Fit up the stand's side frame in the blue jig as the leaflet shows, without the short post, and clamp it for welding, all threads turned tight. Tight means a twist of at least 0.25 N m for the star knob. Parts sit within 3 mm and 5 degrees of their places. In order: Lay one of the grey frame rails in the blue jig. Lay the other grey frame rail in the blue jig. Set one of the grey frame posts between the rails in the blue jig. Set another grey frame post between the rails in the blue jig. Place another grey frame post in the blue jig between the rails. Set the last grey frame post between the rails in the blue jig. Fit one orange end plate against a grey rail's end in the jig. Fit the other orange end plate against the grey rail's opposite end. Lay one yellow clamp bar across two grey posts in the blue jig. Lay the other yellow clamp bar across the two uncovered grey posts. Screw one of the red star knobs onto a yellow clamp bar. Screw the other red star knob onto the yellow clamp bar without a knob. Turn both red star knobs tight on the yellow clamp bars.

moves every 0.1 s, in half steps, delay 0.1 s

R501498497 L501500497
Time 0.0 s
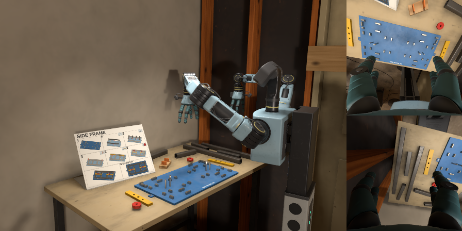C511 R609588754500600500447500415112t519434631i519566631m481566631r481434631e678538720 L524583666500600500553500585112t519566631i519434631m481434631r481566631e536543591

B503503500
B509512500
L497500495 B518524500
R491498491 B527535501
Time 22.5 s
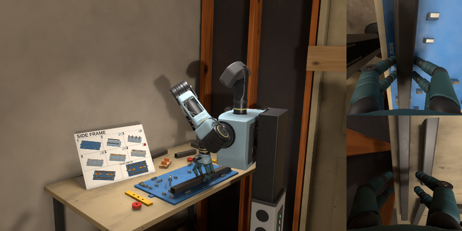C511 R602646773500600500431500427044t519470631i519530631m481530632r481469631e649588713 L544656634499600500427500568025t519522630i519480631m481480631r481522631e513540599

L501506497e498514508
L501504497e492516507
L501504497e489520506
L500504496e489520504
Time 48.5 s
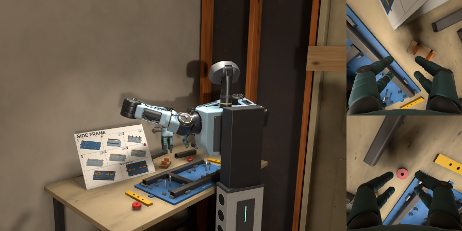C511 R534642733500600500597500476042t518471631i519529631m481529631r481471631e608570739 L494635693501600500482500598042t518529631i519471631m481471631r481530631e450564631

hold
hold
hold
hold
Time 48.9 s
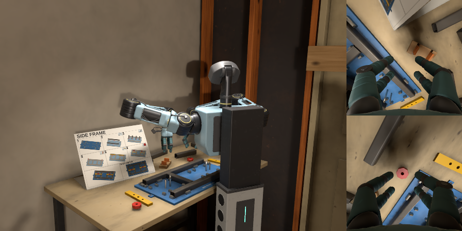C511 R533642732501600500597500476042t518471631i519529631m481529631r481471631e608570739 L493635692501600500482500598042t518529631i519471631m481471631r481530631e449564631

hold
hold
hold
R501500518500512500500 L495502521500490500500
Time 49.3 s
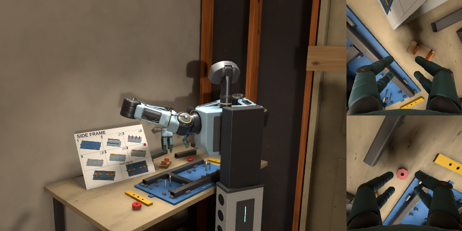C511 R533642732500600500597500476042t518471631i519529631m481529631r481471631e608570739 L494635692501600500482500598042t518529631i519471631m481471631r481530631e449564632

R500502541500526500500 L489506547500480500500e502504540
R499506569500542500500 L480510575500470500500e503512560
R497508586501554502500 L474512594500462500500e508512573
R496508596501560502500 L467516607501456502500e517500582
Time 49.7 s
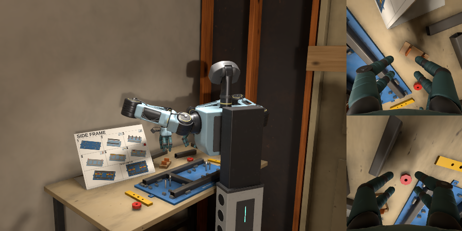C511 R533642740501600500591499459042t518471631i519529631m481529631r481471631e608571739 L491637701501600500469501595042t518529631i519471631m481471631r481530631e450564637

R495508599501562502500 L463518616501454502500e526494589
R496506589501556502500 L456518620503454501500
R498504572503546501500 L453518622503456501500
R498502551503534501500 L452518616503458501500
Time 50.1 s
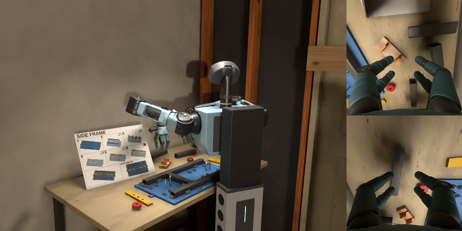C511 R532644757500600499571499429042t518471631i519529631m481529631r481471631e605574739 L484640722501600499444501583042t518529631i519471631m481471631r481530631e454564652

R499500532503522501500 L451516607502458504500
R500500516 L456514590504464503500
L462510573504470503500
R502498499500502500500 L473508551504478503500
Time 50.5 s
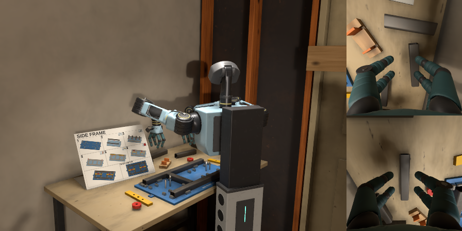C511 R531644763500600500561500421042t518471631i519529631m481529631r481471631e603575739 L475643741501600499426501568042t518529631i519471631m481471631r481530631e460568667

L483504535503484501500
hold
L497498506501496502500
hold
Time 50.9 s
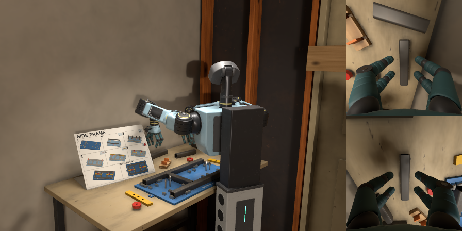C511 R531644763500600500560500420042t518471631i519529631m481529631r481471631e603575739 L472644747501600500421501561042t518529631i519471631m481471631r481530631e463570672

hold
hold
R495512491
R484528484
R474548473
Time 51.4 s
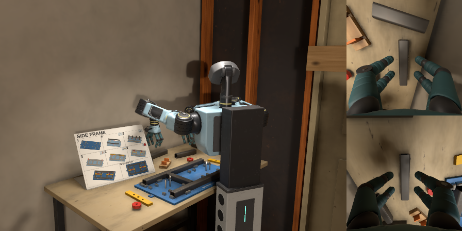C511 R531645763500600500560500420042t518471631i519529631m481529631r481471631e602576739 L472644747500600500420500560042t518529631i519471631m481471631r481530631e464570672

R470562471
R477570474
R487568484t500505500i500495500m500495500r500504500
R496554493
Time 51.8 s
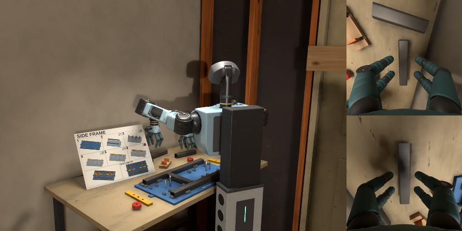C511 R526653759500600500560500420042t518471631i519529631m481529631r481471631e597581737 L471644747500600500420500560042t518529631i519471631m481471631r481530631e464570672

R501536497t500505500m500495500r500504500
R504520498t500505500i500495500m500495500r500504500
Rt500505500i500495500m500495500r500504500
Rt500505500m500495500r500504500
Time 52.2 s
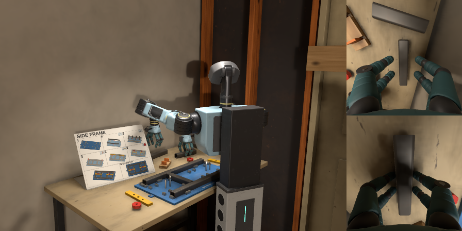C511 R525663758500600500560500420031t518477631i519524631m481524631r481475631e595586736 L471644747500600500420500560042t518529631i519471631m481471631r481530631e464570672

Rt500500499i500501500m500499500r500504501
Rt500506498i500493498m500493498r500506499
Rt500515495i500478492m500478492r500520493
Rt500524490i500466483m500466483r500532484
Rt500526488i500463480m500463479r500536480
Rm500464480r500535481
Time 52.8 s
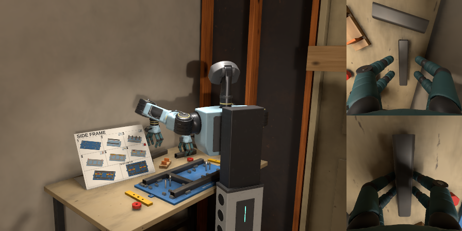C511 R525663758500600500560500420025t518479631i519521631m481521631r481479631e595586736 L471644747500600500420500560042t518529631i519471631m481471631r481530631e464570672

hold
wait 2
R503482496
R505468493500496500500
R515456478500484500500
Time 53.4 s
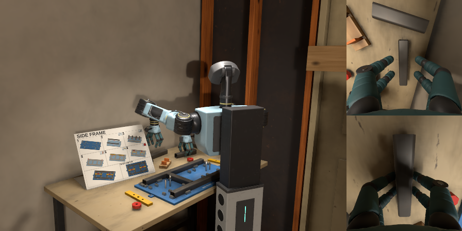C511 R525662758500600500561500420025t518480630i519521631m481521631r481479631e595586736 L471644747500600500420500560042t518529631i519471631m481471631r481530631e464570672

R529454457500468500500
R543454433500450500500
R554456416500434500500
R561458403500426500500
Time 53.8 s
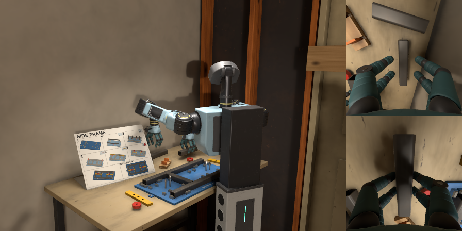C511 R530655750500600500576500435025t518480630i519521631m481521631r481479631e602580739 L471644747500600500420500560042t518529631i519471631m481471631r481530631e464570672

R563462399500422500500e553462510
R562466397499420498500
R563470399499420498500
R562474397497420499500
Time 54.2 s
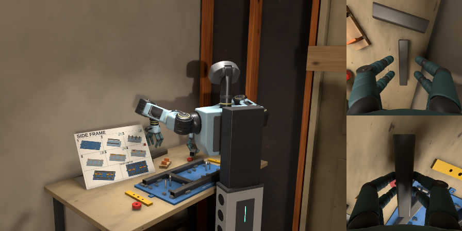C511 R539650735500600501596501472025t518480630i519521631m481521631r481479631e613572741 L472644747500600500420500560042t518529631i519471631m481471631r481530631e464570672

R564480396497420499500
R564486396499420498500
R566494395499420498500
R563502399499424498500
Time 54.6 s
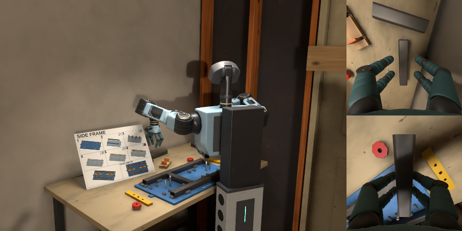C511 R552646714499600501596500526025t518480630i519521631m481521631r481479630e619569741 L472644747500600500420500560042t518529631i519471631m481471631r481530631e464570673

R559508404499430498500e496496497
R551512418499440498500e490498499
R541514434497452499500e490502499
R530512451497466499500
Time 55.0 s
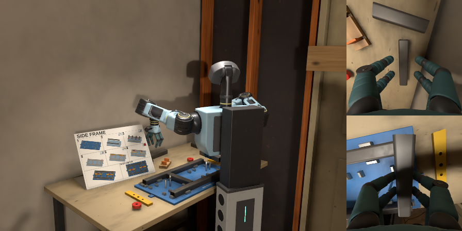C511 R561648699500600501578499563025t518480630i519521631m481521631r481479630e620568741 L472644747500600500420500560042t518529631i519471631m481471631r481530631e464570673

R519508469497478499500
R511502483499488498500
hold
R503498496
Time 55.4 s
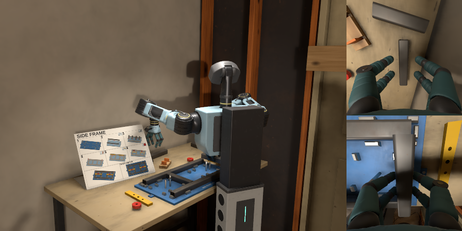C511 R564650694500600500569500572025t518480630i519521631m481521631r481479630e618569741 L472644747500600500420500560042t518529631i519471631m481471631r481530631e464570673

hold
Rt500524490m500464480
hold
hold
hold
R499498498
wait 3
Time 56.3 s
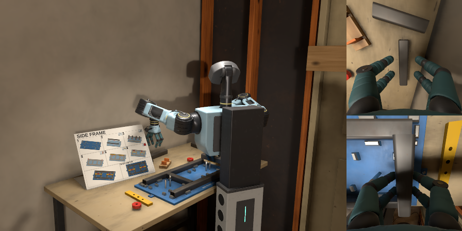C511 R564650693501600500568500573025t518480630i519521631m481521631r481479631e618569741 L472644747500600500420500560042t518529631i519471631m481471631r481530631e464570673

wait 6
R504502498
R503506496
R503510496
R501510497
R501510497
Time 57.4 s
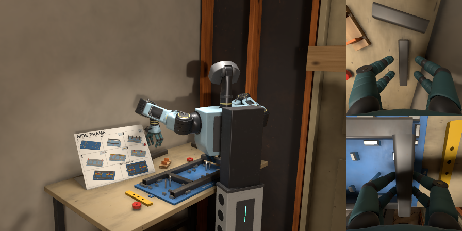C511 R564651693501600500568500573025t518480630i519521631m481521631r481479631e617570741 L472644747500600500420500560042t518529631i519471631m481471631r481530631e464570673

R502510499
R502510499
R502510499
R502510499
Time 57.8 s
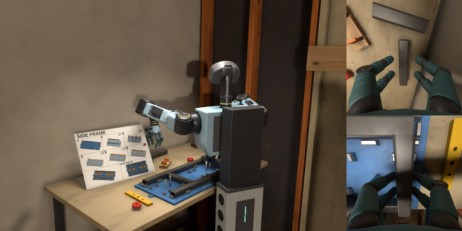C511 R564654693501600500568500573025t518480630i519521631m481521631r481479631e616571741 L472644747500600500420500560042t518529631i519471631m481471631r481530631e464570673

R502510499
R501510497
R503510496
R503510496
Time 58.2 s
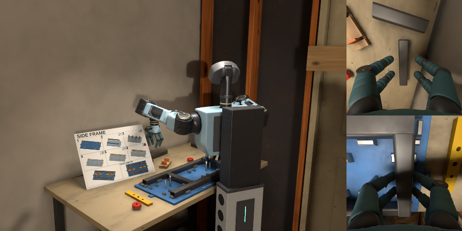C511 R564656693501600500568500573025t518480630i519521631m481521631r481479631e616573741 L472644747500600500420500560042t518529631i519471631m481471631r481530631e464570673

R502510499
R502510499r500535480
R502510499499500503500
R501510497
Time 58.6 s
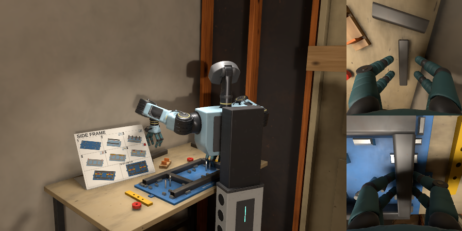C511 R564658693501600500568499573025t518480630i519521631m481521631r481479630e615574741 L472644747500600500420500560042t518529631i519471631m481471631r481530631e464570673

R503508496
R504506498
hold
hold
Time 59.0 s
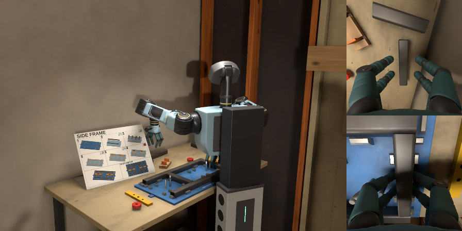C511 R564660693500600500568501573025t518480630i519521631m481521631r481479630e615576742 L472644747500600500420500560042t518529631i519471631m481471631r481530631e464570673

hold
L511512508
L520526519
L528546530
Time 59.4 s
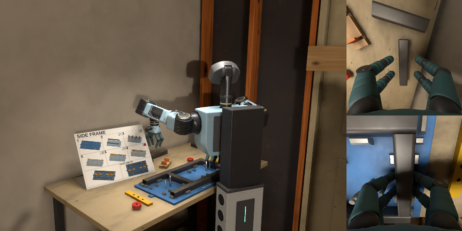C511 R564660693500600500568500573025t518480630i519521631m481521631r481479630e615576742 L472646748500600500420500561042t518529631i519471631m481471631r481530631e464571673

L533560535
L526568527
L518568515t500494500i500505500m500505500r500495500
L507554505
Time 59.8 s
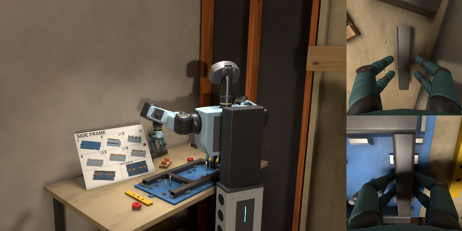C511 R564660693500600500568500573025t518480630i519521631m481520631r481479630e615575742 L477656753500600499420501560042t518529631i519471631m481471631r481530631e470577680

L502538499t500494500i500505500m500506500
L503520496t500494500i500506500m500506500r500495500
Lt500494500i500505500m500506500r500495500
Lt500499500i500505500m500501500r500495500
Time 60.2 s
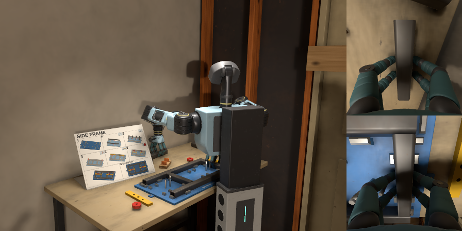C511 R564660693500600500568500573025t518480630i519521631m481521631r481479630e615575742 L477663754500600500420500560030t518523632i519476631m481477631r481525631e471581682

L502500499t500498499i500501499m500502499r500499500
L502500499t500488496i500515495m500516495r500486496
Lt500479491i500529487m500530487r500472488
Lt500473487i500538479m500538479r500464480
R502502499t500518494i500471487m500471487r500528487 L502496499r500465481
R502500499t500506499i500490497m500490497r500510497 L504482498
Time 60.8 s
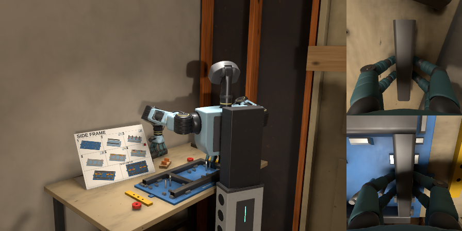C511 R564660693500600500568500573025t518480630i519521631m481521631r481479630e615576742 L477663754500600500420500561025t518520630i519479631m481479631r481520630e471581682

Rt500499500i500501500m500501500r500499500 L503466494500498500500t500475489
R502498499t500497500i500503500m500503500r500497500 L511452474500492500500
R501496497t500496500i500504500m500504500r500496500 L519450446500486500500e466450464
R503484496 L526446415500478500500
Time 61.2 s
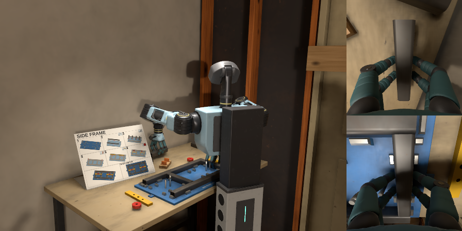C511 R564660693500600500568501573031t518476631i519523631m481523631r481476631e615575742 L478658751500600500419500558025t518520630i519479631m481479631r481520630e470579680

R503470496m500503500r500499500 L531444394500472500500
R502448499i500502500r500499500 L533446381500470500500
R498428505t500496500i500504500m500504500r500496500 L533450377499468498500
R492410523 L532454375499470498500e453484407
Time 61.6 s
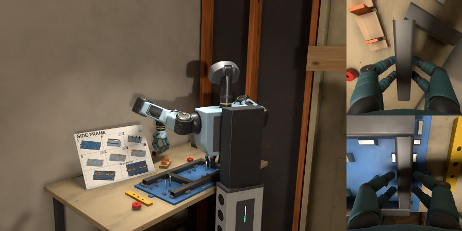C511 R564654693499600500568501573035t518474631i519526631m481526631r481474631e617573741 L483649733499600501410499544025t518520630i519479631m481479631r481520630e460568667

R485402543m500503500 L529458374497472499500
R476410568i500502500 L525464379497474499500
R468428588 L520470386497478499500
R464454604e523488496 L515476403497482499500
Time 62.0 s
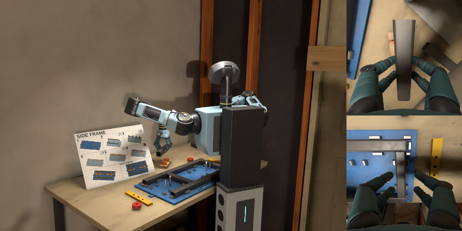C511 R561638702499600500568501573042t518471631i519529631m481529631r481471631e624566740 L488643711500600501404500528025t518520630i519479631m481479631r481520630e452565649

R462472614 L511484424497488499500e482524434
R464490618502500499500 L506490453497492499500e488526461
R465498619 Le493518483
R469506618
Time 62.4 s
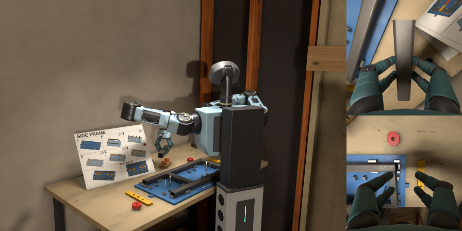C511 R554633722500600499568501573043t518471631i519529631m481529631r481471631e627565740 L489640699500600500402500521025t518520630i519479631m481479631r481520630e449569637

R473508613
R479508596
R483506578 L503496496
R489506554
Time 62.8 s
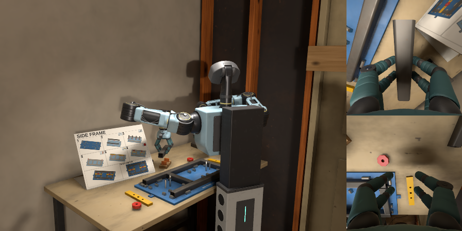C511 R549634741500600499568501573043t518471631i519529631m481529631r481471631e625568741 L489640699500600500402500521025t518520630i519479631m481479631r481520630e448570636

R494504535
R499502519
hold
hold
